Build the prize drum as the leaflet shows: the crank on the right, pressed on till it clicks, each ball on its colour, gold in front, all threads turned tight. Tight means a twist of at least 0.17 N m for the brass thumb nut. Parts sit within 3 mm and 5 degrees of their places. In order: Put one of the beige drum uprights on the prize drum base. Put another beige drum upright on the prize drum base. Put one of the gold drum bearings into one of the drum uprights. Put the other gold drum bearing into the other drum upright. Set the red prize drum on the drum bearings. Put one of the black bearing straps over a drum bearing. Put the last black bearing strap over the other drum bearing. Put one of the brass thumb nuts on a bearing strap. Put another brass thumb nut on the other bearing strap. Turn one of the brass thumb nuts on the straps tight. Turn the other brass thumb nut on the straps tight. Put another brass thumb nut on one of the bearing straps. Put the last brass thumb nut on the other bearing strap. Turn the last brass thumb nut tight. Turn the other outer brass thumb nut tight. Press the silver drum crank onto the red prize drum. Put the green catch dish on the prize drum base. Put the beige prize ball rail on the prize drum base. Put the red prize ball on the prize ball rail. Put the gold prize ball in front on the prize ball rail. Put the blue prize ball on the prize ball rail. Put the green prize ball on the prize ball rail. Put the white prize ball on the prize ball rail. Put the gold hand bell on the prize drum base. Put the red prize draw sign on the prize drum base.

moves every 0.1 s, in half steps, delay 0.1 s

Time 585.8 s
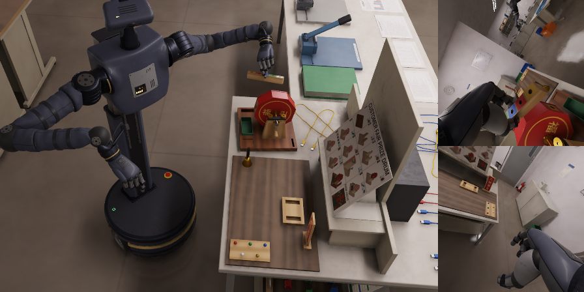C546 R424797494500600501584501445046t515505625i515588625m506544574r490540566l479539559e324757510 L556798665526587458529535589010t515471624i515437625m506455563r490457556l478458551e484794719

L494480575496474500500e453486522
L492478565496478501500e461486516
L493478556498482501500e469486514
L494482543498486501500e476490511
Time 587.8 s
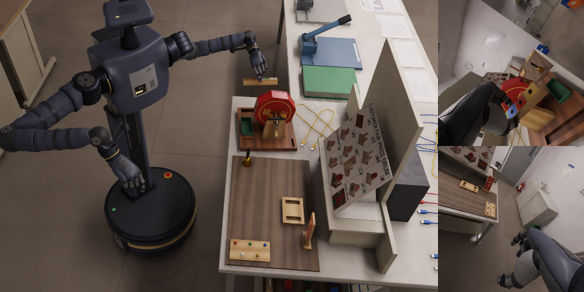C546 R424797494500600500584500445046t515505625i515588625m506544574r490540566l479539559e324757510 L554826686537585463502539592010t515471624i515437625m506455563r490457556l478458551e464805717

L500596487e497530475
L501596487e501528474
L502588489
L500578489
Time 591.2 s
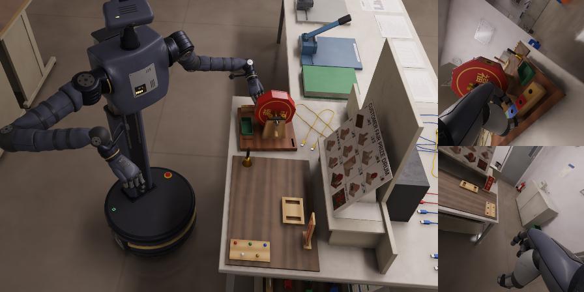C546 R424797494500600500584501445046t515505625i515588625m506544574r490540566l479539559e324757510 L553864682534589471501530595009t515470624i515437625m506455563r490457556l478458551e466815707

L502500493523500500500
L502500493522500501500
L500502494522500501500
L500504494520500501500
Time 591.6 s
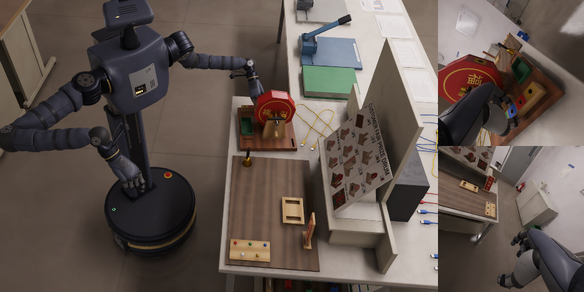C546 R424797494500600500584500445046t515505625i515588625m506544574r490540566l479539559e324757510 L554865681534593487501514599009t515470624i515437625m506455563r490457556l478458551e464813709

L500506496
L499506498
hold
hold
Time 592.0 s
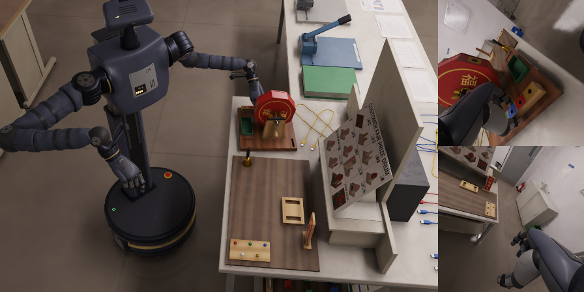C546 R424797494500600500584500445046t515505625i515588625m506544574r490540566l479539559e324757510 L553866680533594493501507600009t515470624i515437625m506455563r490457556l478458551e464812710

hold
L500504500
L499508498
L499508498
L498506501
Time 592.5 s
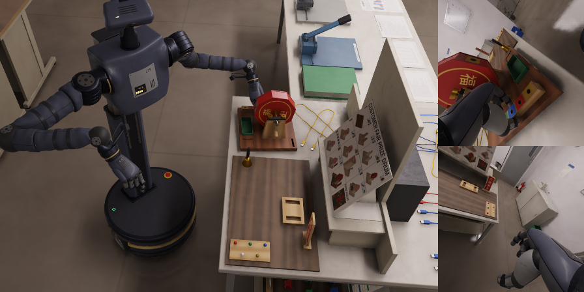C546 R424797494500600500584500445046t515505625i515588625m506544574r490540566l479539559e324757510 L554867680534594493501507600009t515470624i515437625m506455563r490457556l478458551e464813710

L498504501
L499504498
hold
hold
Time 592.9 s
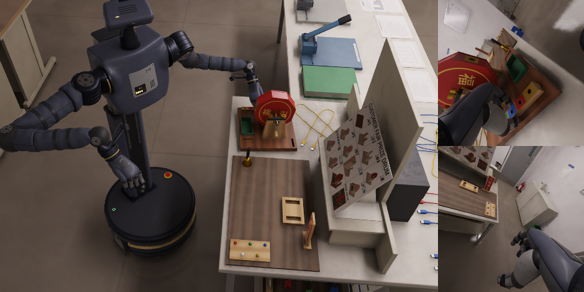C546 R424797494500600500584500445046t515505625i515588625m506544574r490540566l479539559e324757510 L554867680534594493501507600010t515470624i515437625m506455563r490457556l478458551e464813709

L500502500
hold
Lt501488497i502513497
Lt500496499i500504499
Lt500501500i500499500
Lt500502500i500498500
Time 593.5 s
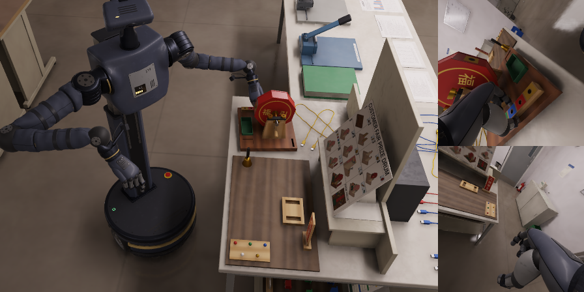C546 R424797494500600500584500445046t515505625i515588625m506544574r490540566l479539559e324757510 L553867680534594493501507600010t514470624i515436626m506455563r490457556l478458551e464813709

Lt500504500i500497500
Lt500505500i500497499
Lt501507501i500495500m500502503r500500503l500502504
Lt501508501i500496500m500500506r500501504l500501503
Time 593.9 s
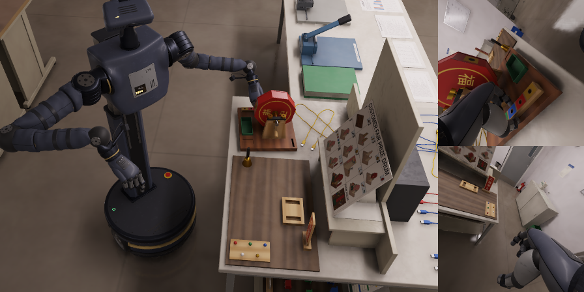C546 R424797494500600500584500445046t515505625i515588625m506544574r490540566l479539559e324757510 L553868680534594493501507600014t514473623i515433625m506455563r490457556l478458551e464813709

Lt502508501m500500506r500502507l501502506
Lt502508501m500500506l501501502
Lm500501505r500500503l500500502
Lt500499501m500501504r500500502l500500502
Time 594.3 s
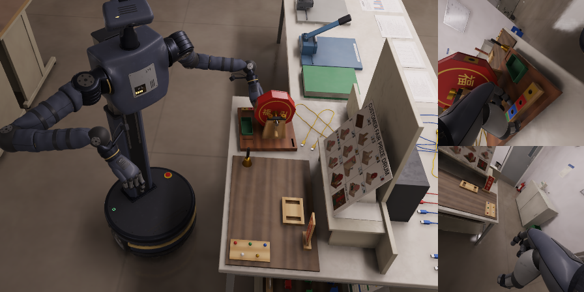C546 R424797494500600500584500445046t515505625i515588625m506544574r490540566l479539559e323757510 L553868680533594493501507600023t515480624i515429626m506456570r490459563l478461556e464813709

L500500500t500496500m500500502r500500502
Lm500500502
Lt500496500m500500501r500500501l501500502
Lt500497500r500501501
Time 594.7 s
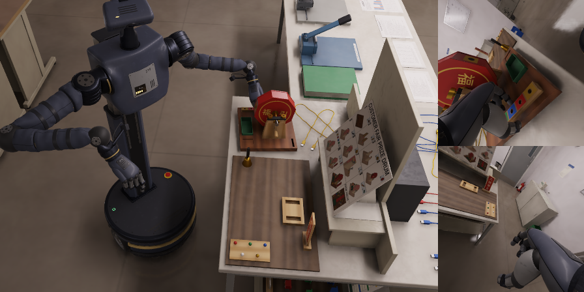C546 R424797494500600500584500445046t515505625i515588625m506544574r490540566l479539559e324757510 L553868680534594493501507600022t515479625i515429626m506457574r490459565l478461558e464813709

L498492501
L494482502t500498499
L491464510t500500499e488482519
L489444517t500501500
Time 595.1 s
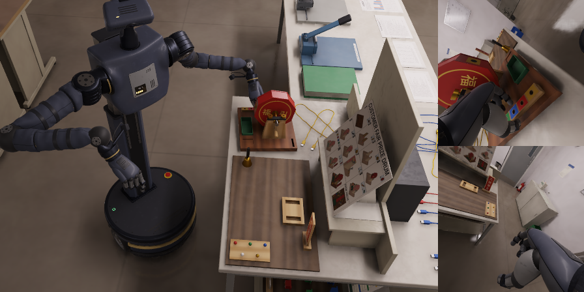C546 R424797494500600500584501445046t515505625i515588625m506544574r490540566l479539559e324757510 L553865680533594493501507600019t515476624i515429626m506457574r490460566l479461559e463812710

L491426521
L494412519
L499404513
L500400506
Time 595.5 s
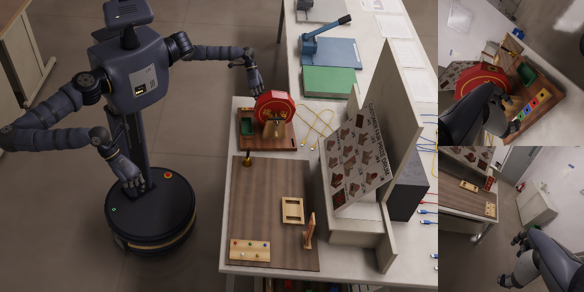C546 R424797494500600500584500445046t515505625i515588625m506544574r490540566l479539559e324757510 L551847684534594493501507600020t515478624i515429626m506457574r490460566l479461559e461806716

L501398502
L502396499
L501396497e523478511
L500398500e529490502
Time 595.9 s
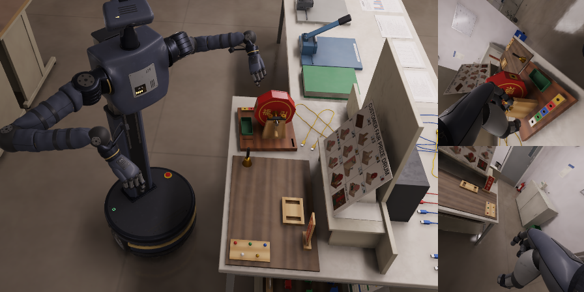C546 R424797494500600500584500445046t515505625i515588625m506544574r490540566l479539559e324757510 L551824685534594493501507600020t515478624i515429626m506457574r490460566l479461559e463799721

L500404500
L500414500
L502434499
L503458501
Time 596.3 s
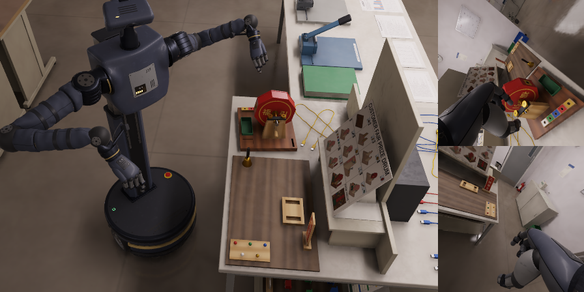C546 R424797494500600500584501445046t515505625i515588625m506544574r490540566l479539559e324757510 L551804685534594493501507600020t515478624i515429626m506457574r490460566l479461559e469795722

L501480502
L500494500
hold
hold
B499500499
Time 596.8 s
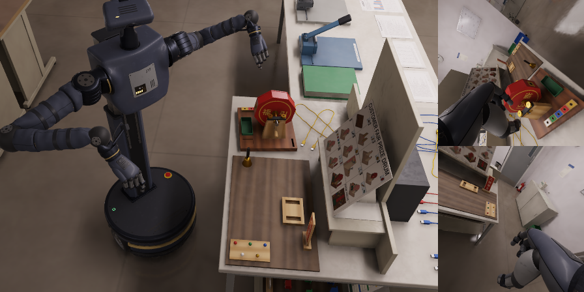C546 R424797494500600500584500445046t515505625i515588625m506544574r490540566l479539559e324757510 L551800685534594493501507600020t515478624i515429626m506457574r490460566l479461559e472793723

B490500489
B475501472
R491496505 L495498504 B462501459
R486494509 B458501457
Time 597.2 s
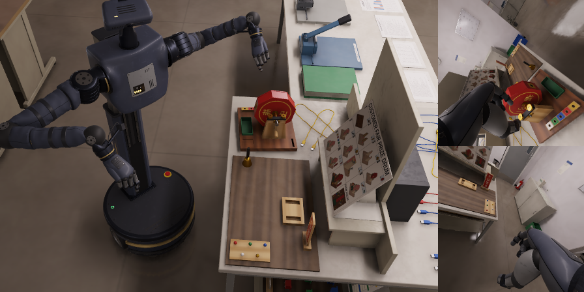C546 R416798496499600501581501441046t515505625i515588625m506544574r490540566l479539559e315757518 L552801680533594492506507600020t515478624i515429626m506457574r490460566l479461559e473793723

B463501462
L504502499 B477500475
B495500490
R515506488 L511504490503500501500 B510500489
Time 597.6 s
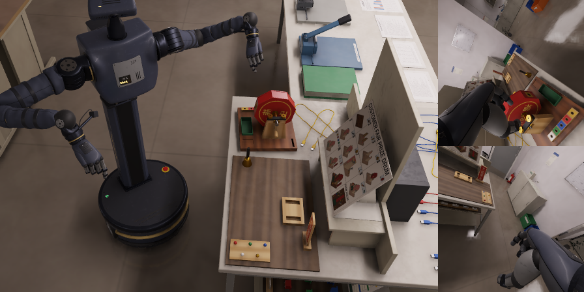C546 R389796511501600500574499432046t515505625i515588625m506544574r490540566l479539559e293757541 L545800678533594487517508598020t515478624i515429626m506457574r490460566l479461559e474793727

B521499475
R498502494 L500500494 B531499460
B540498450
B548497441
